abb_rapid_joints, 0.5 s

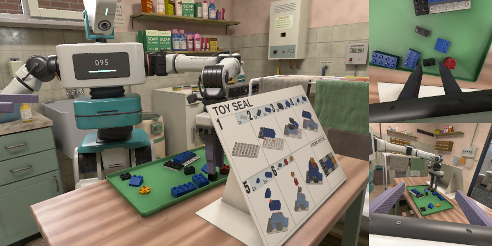R joints 17 48 4 103 -49 80 -60, 424 -192 257, 9 99 -7, 100 -9 0, 128. L joints 87 50 -92 84 -91 86 -104, 523 321 47, 0 0 -100, -68 74 0, 41. Torso joints 333. Base. Camera 1170 96 358, -95 20 -25, 22 98 -4
T_ROB_R: MoveAbsJ [17.3,47.6,3.6,102.9,-48.9,80.3,-60.3], vmax, fine, tool0;
T_ROB_R: g_MoveTo 128.0;
T_ROB_L: MoveAbsJ [87.4,50.4,-92.0,83.6,-91.3,86.1,-104.2], vmax, fine, tool0;
T_ROB_L: g_MoveTo 41.1;
Set_torso [332.9];
Set_base [0.0,0.0,0.0];

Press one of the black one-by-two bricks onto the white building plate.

T_ROB_L: MoveAbsJ [86.0,50.2,-92.3,83.3,-92.0,84.5,-104.1], vmax, fine, tool0;
Set_base [-0.1,0.0,0.0];
